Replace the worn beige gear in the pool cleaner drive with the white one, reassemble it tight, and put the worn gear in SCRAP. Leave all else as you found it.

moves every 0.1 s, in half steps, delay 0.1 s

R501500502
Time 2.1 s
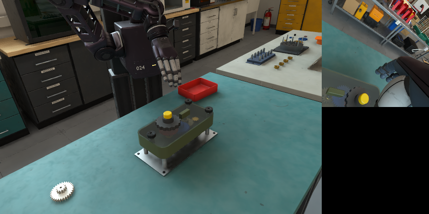C531 R501568414500600500537500407081t513490603i518589604m503590605r489590602l476588586e427503433

hold
Ri501500500r500491501l500498501
Rm501500500r500464495l502480506
Ri502500500m502500500r502446473l505455497
Rr502456456l506448473
Rl504466460
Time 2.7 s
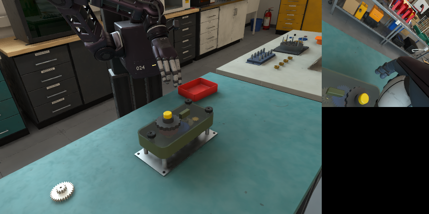C531 R501568414500600500537500407081t513490603i519589604m505590605r490544588l479555590e427503433

hold
Rl500500487
Rt500501500i500499500m500499500r500500495l500501495
R501504497500486500500t500512501i500485501m500488500
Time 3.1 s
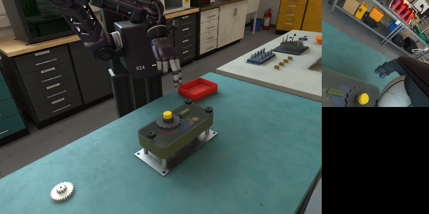C531 R501568414500600500537500407081t513489603i520589604m505590605r491533559l482532552e427503433

R498512487500466500500
R493518478500448500500t500514501i500487500m500488500r500500499
R491522472500440500500t500512500i500489500m500488500
R490524471500436500500t500513500i500488500m500488500e447556469
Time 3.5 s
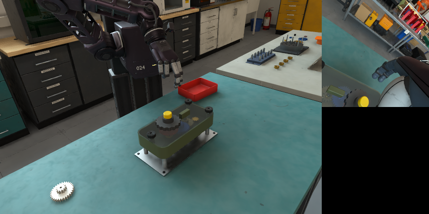C531 R500571411500600500559500419059t513503605i520573605m505577605r491533555l482533550e418511427

R492524471500434500500t500512500i500493500m500488500
R492522471499434498500t500505500i500495500m500495500
R491522472497434499500t500503500i500497500m500495500
R490528475497442499500t500499500i500499500m500499500
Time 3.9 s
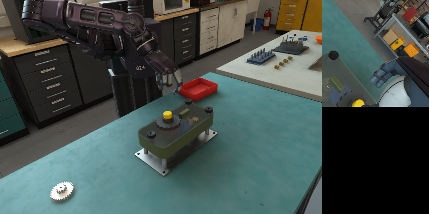C531 R498576404500600500591500458036t513515605i520563605m505564605r491533555l482533550e410523421

R494536480500454500500t501513498i499493499m500492498r500500499l501500499
R497530488500472500500t500501500i500499500m500499500r500501500l501500500
R501514497t501514497i500493499m500493498r500501499l500500499
R501502502498496501500t499496501i501503501m500502501r500500501l500500501
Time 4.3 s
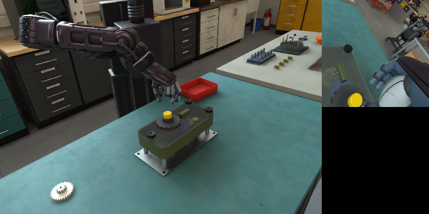C531 R496582401500600500598500479026t513521604i520559605m505560605r491534555l482533549e409531418

Ri500503500
R501500502500500500500
R502506503t500496500i500502500m500502500
R503530505e503502498
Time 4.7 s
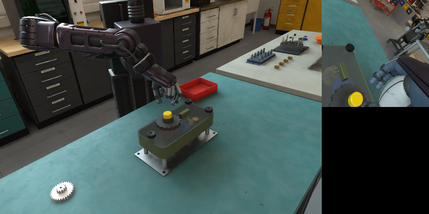C531 R496582401500600500598500480031t512518605i520562605m505561605r492534556l482533550e409532417

R505554507
R503558505
R502546503t500505500i500495500m500495500
R501526502
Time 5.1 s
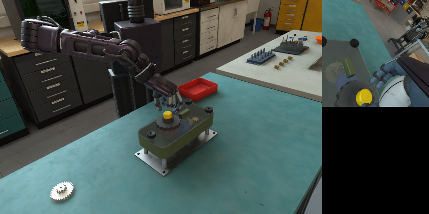C531 R497592401500600500598500480031t513517604i520561605m505561605r492534556l482533550e410534416

R501514502t500505500i500494500
R501506502t500504500i500494500m500495500
Rt500499500i500494500m500495500
Ri500494500
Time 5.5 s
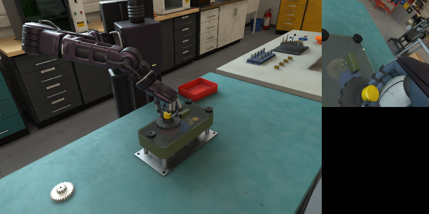C531 R497594401500600500598500480021t513521605i520555606m505555605r492534556l482533550e410535416

Rt500501500i500498500m500501500
Rt501515496i499494497m500496498r500500498l500500499
Rt502527491i498489496m500491496l500500498
Rt503532487i497484494m499486494r500500497
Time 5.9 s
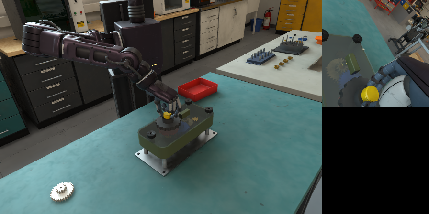C531 R497594401500600500598500480019t513522604i520554606m505554605r492534555l482533550e410535416

Rt503529488l501500498
Rt503529488i497482493m499486494r500500498l501501498
R501498502r500500498
R501494502r500500498l500500498
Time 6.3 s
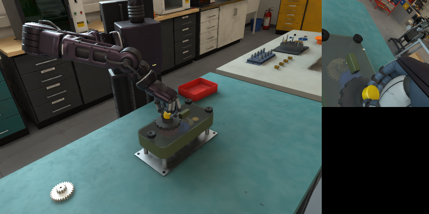C531 R497594401500600500598500480017t513523604i520554606m504553605r492534552l482534547e410535416

R501488502
R501484502r500500498l500500498
R501482502
R501486502
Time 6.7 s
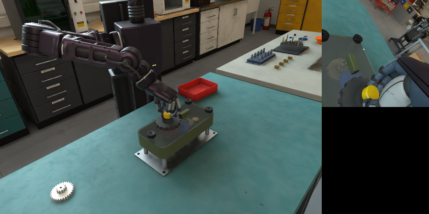C531 R497592401500600500598500480017t513524604i520553605m504553605r492533550l482534545e410535416

R501492502r500501498l500501498
R502494503
R502494503
R502494503
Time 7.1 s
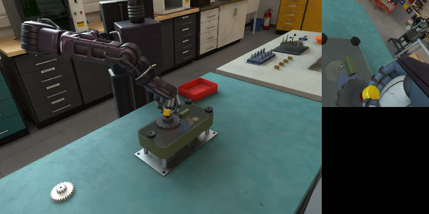C531 R497590401500600500598500480017t513524604i520553605m504553605r492534548l482535543e410534416

Rt502529488i498484494r500501499
hold
hold
hold
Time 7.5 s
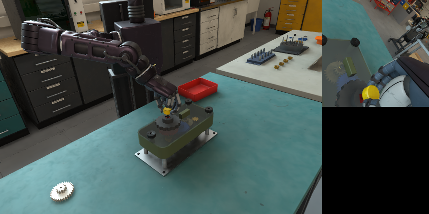C531 R497590401500600500598500480016t511524604i522552605m504553605r492535547l482535543e410534416

hold
R502498503t504521493i497489496m500490496r500501499
Rt505520493
hold
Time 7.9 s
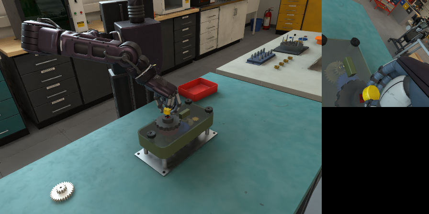C531 R497590401500600500598500480017t511524604i521552605m504553605r492536547l482535543e410534416

hold
R490484492t503519494i497490496m501491496
R475474478t503515496i497491497m501493497
R449488450t502512497i497492498m500494498
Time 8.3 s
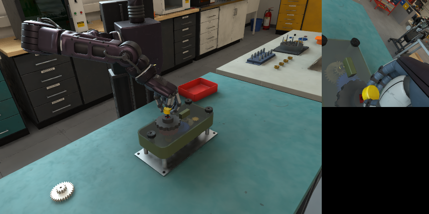C531 R496588400500600500598500480017t512523604i521553605m505554605r492536547l482535543e407534417

R427516429t502511497i498494498m500495498e452536508
R413536416t501511497m500496498e452544508
R417542418e461544507
R430554429
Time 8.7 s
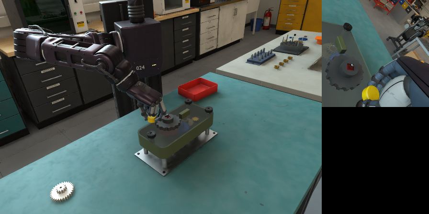C531 R481591386500600500598500480018t513522604i520553605m505554605r492536547l482535543e399542418

R443568445m500495498
R461588464
R477602477
R490608490e508544490
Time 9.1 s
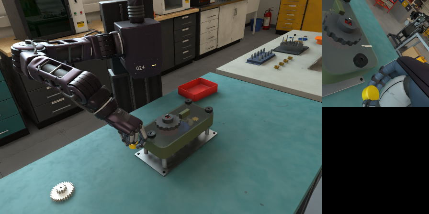C531 R470609375500600500598500480019t513522604i520553605m506554605r492536547l482535543e396552418

R499600498t501510498i499494499m500496499e512540489
R501572502e508526494
R501542504t501507498i499495499m500497499
R499518503t500503499i500498499m500499499
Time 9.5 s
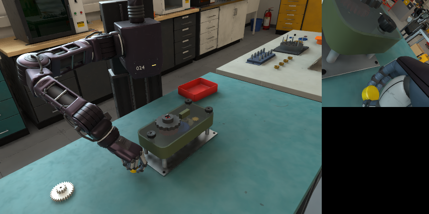C531 R470625374500600500598500480019t513522605i520554606m506554605r492536547l482535543e398558416

R501508502t500499500i500501500m500501500
Rt500497500i500503500m500503500
R501502502t500495500i500506500m500505500
Rt500494500i500509500m500507500r500499503l500500502
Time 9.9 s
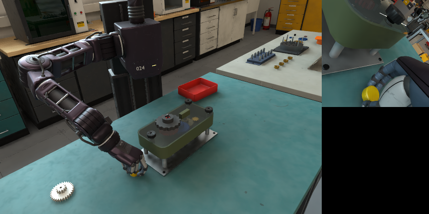C531 R470626374500600500598500480023t513520604i520555606m506556605r492536547l482535543e399559416

Ri500509500m500505500l500499503
Rt500495500i500508499r500498506l500498505
R501492502r500499503l500499503
R501476502i500503500
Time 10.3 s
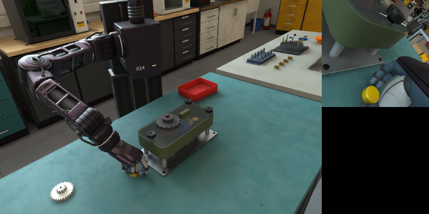C531 R470626374500600500598500480035t513515604i520564605m506561605r492534552l482533547e398559416

R501440502t500494500i500504500m500506500r500500502l501500501
R502398503t500496500i500503501
R511376512t500498500l500500501e489444512
R523378523r500500502l500500501
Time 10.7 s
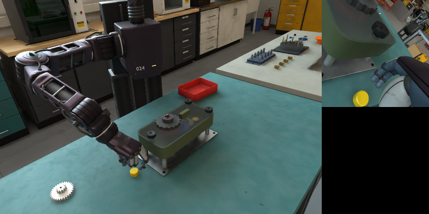C531 R470609375500600500598500479044t513511604i520568605m506567605r492534554l482533548e396552418

R541400542i500499500l500500501
R561422560l500500501
R580446578l500500501e529452497
R595462593e548446492
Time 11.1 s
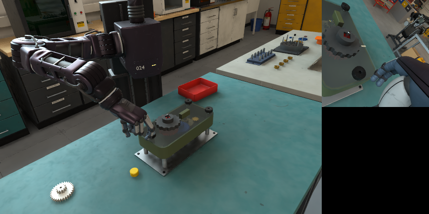C531 R481592386500600500598500480044t513511604i520567605m506567605r492534555l482533549e399542418

R592486592
R576510579
R551530553
R524536525
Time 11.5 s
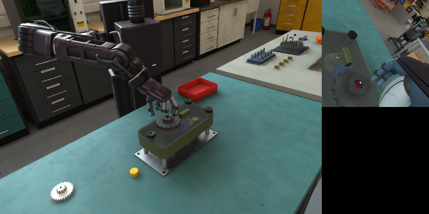C531 R495592400500600500598500480044t513511604i520567605m506567605r492534555l482533550e409535416

R507530507t500505500i500495500m500495500
R499520503
R499510503t500505500i500495500
R501504502t500504500i500495500m500495500
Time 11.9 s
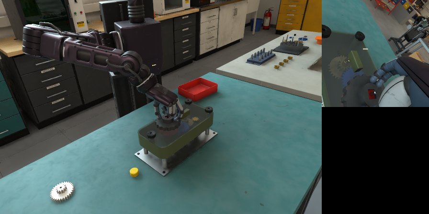C531 R497597402500600500598500480036t513515604i520563605m506563605r492534555l482533550e410537415

Rt500504500i500495500
Ri500495500m500496500
Rt500499500i500495500m500501500
R501498502t500502500i500499500m500499500
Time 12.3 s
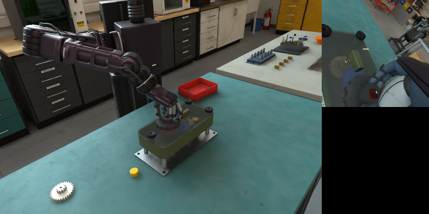C531 R497597402500600500598500480032t513515605i520559606m506560605r492534555l482533550e410537415

R501476502t500507499i500497499m499497499r500500499l501500499
R501450502t501510499i499497499m499496499r500500497l501500498e495476511
R501432502t501507499e495470513
R504432502l500500498e499470513
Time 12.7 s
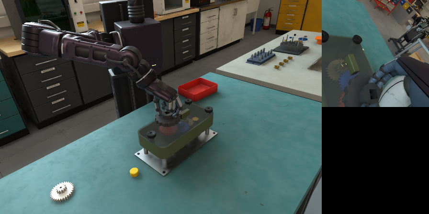C531 R497589402500600500598500480030t513517605i520559605m505560605r492534553l483533548e410533416

R518446495t500507499i500496499r500500498l500500498
R538466484t500508499m500496499r500500498
R566502469r500500498l500500498
R589532456r499501498
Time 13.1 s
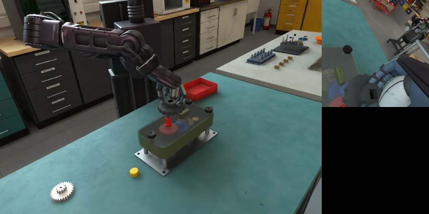C531 R503583398500600500598500480030t513517605i520559605m505560605r492534551l482533546e416531415

R600552451l500501499
R600558451l500501499
R588566459e597546482
R574574466r500501499e584550488
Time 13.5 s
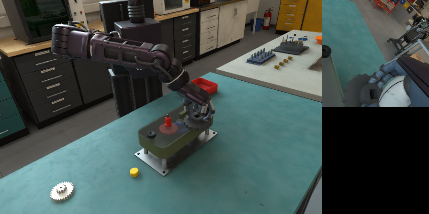C531 R523594389499600501598501480030t513517605i520559605m505560605r491535549l482534545e437539410

R555586474e566558491
R539596483e550564492
R522600490e534564493
R509594496e521558495
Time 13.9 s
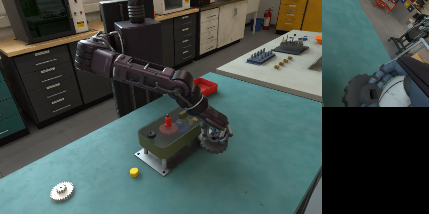C531 R531612385500600501598501480030t513517605i520559605m505560605r491535549l482534544e448551409

R501568502e512540497
R499542503t500506499i499497500m500497500e509522499
R501520502t500502500i500499500m500499500
R501510502t500499500i500501500m500501500
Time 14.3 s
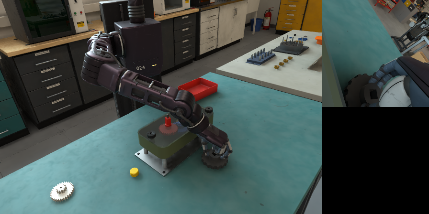C531 R532623384500600500598500480031t513516605i520559606m505560606r491536549l482534544e449557409

Rt500497500i500503500m500503500
R499502503t500495500i500505500m500505500
Rt500494500i500507500m500507500r500499502l500500501
Rt500494500r500499504l500500503
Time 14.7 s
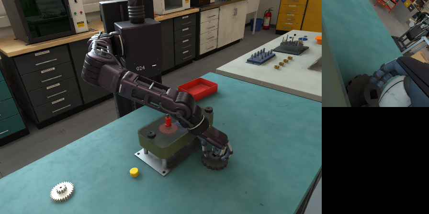C531 R531623384500600500598500480041t513512605i520565606m505565605r491535550l482534545e449557409

Rm500505500l500499503
Rt500497500i500502500r500500503
R501492502t500498499m500503500l500500501
R501478502r500500502l500500501
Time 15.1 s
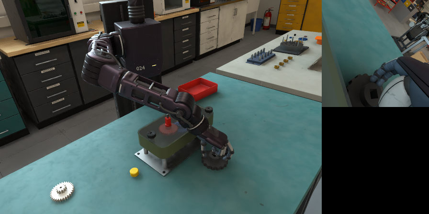C531 R531623384500600500598500480047t512509605i520567605m505569605r492535553l482533547e449557409

R497446502t500505500i500495500m500496500r500499502l501499503
R486410505500502500500t500506500r500499502
R465394505500508500500m500495500e455426504
R438402506500516500500t500501500i500499500m500499500e434418509
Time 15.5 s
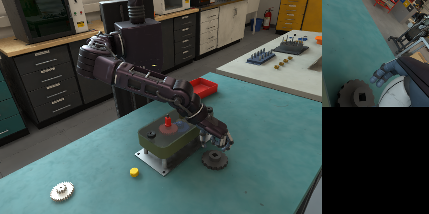C531 R528608384500600500597500478038t513513604i520563605m505565605r492534555l482532550e444547409

R408428507500524500500t501509499i499495499m500496499r500500499l500501499e408424514
R382450508501530502500t500503500i499500500m500498500r500501500l500501500e391436521
R365462508501534502500t500508499i499496499m500496499r500500499l500500499e378446530
R360470511501534502500t500498500i500502500m500500501r500500501l500500501e370470536
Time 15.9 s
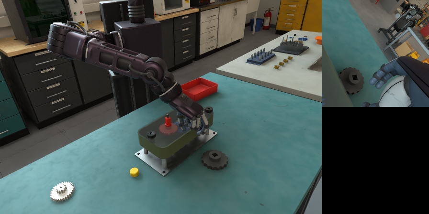C531 R503595385500600500590499457029t513519604i519560605m505562605r492534555l482533550e424534413

R370484512501532502500e376498534
R395510509501526502500t500496501e400520527
R433528505501518502500e437532514
R471534503e472530502
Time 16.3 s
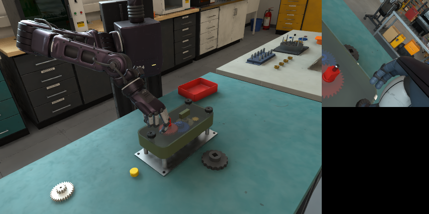C531 R484597387501600500582500443034t513516604i519562605m505563606r492534556l482533551e403536418

R494528502t500505500i501496500m500494499e492524496
R501518502t500506500
R501510502t500506500i500496500m500494500
Rt500505500i500496500m500495500
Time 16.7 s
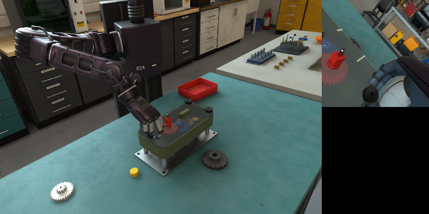C531 R484601387500600500582500443025t513521605i520558605m505557605r492534556l482533551e402539417

Rt500504500i500496500m500496500
Rt500499500i500496500m500499500
Rt500501499i500501500
R501500502500494500500t501511497i499497499m500495498r500500499l500500499
R499500503500466500500t502520494i499493498m500491496r500500497l501500498
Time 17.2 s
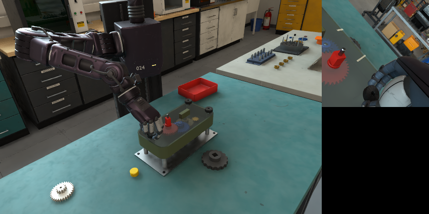C531 R484601387500600500582500443022t513521604i520556605m505556606r492534556l482533551e402539417

R501500502500434500500t502525492i498489497m500488495
R501500502500412500500t502522492l501500498
R503500501498402501500i498488496r500500498l501500498
R502498503500396500500r500500498
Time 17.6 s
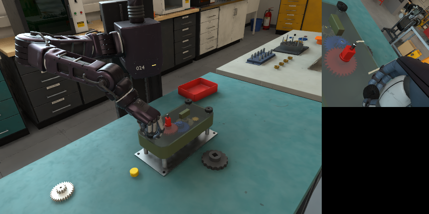C531 R484601386499600500600501493018t514524604i519556605m505555605r492534553l483533548e403546415

R502498503500386500500t501521492r500500498l500500498
R502498503501388497500
R503498505501424497500r500500498l500500498
hold
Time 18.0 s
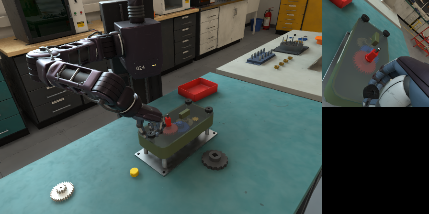C531 R484601386500600501584499555018t514524604i519556605m505554605r492534551l482533546e414554410

R501498504498494501500
Rt500523492i499489497r500501498l500501498
hold
Rt500512497i500495499m500495498r500500499l500500499
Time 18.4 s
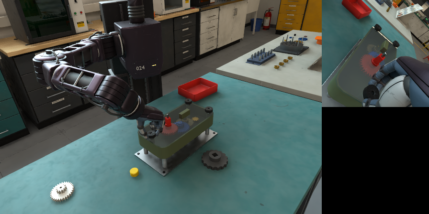C531 R484601386500600501580499560018t513524604i520555605m505554605r492534549l482534544e415554410

R502500503t501500500i499500500m500499500r500499501l500500501
Rt501498500i499503500m500502500
R501502502t501496500i499505500m500504500l500500501
R502502521t500493500i500509500m500509500r500500502l500499502e492490503
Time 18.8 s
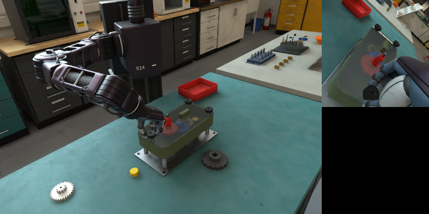C531 R484601386500600500580500560024t513520604i519558605m505556605r492533549l482534545e415554410

R506502552t500493500i501505500m500509500
R511498551i501503500m500505500r500501504l501499502
R512498514m500502500l501499502
R516500477t500501500l500500501
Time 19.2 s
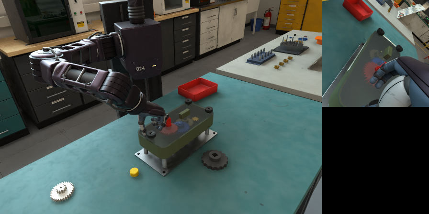C531 R485601393500600500580500560037t513514604i520563605m505564605r492534553l482532547e413553411

R522502465r500500502l500500501
R529500468t495501500l500500501
R538500471t491504500
R517500464t490509499r500500501l500500501
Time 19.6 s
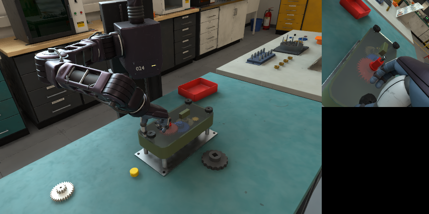C531 R488601387500600500580500560044t519506605i520563605m505564605r492534555l482532548e420554409

R468500449t492512499l500500501e503498501
R437498461t498505499e476488507
R450498498t501500500e464482510
R474500530t503498500l500501501e461490510
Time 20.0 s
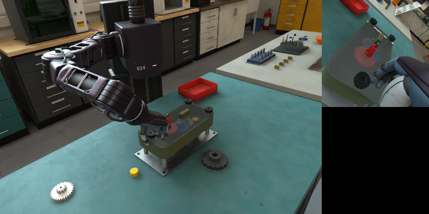C531 R483601380501600500580499560035t510517604i518567605m505564605r492534555l482532549e418552409

R479500541
R469498540i503493500
R461498532i502491500
R486500536i500493499m501493499
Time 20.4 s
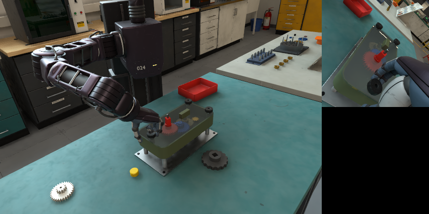C531 R479601386500600500580500560040t512515604i520565605m504571606r492534555l482533550e410552412

R537500550i500499500m501489499
R565500542i499502500m500492499e530490491
R553498510m500499500
R529498478
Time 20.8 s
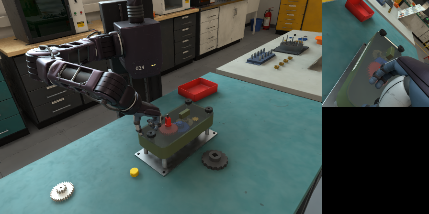C531 R485601393500600500580500560034t512515604i520563605m505561605r492534555l482533550e413550411

R519498468m500502500
R526500467t493500500
R539500468
R518500463t489507500
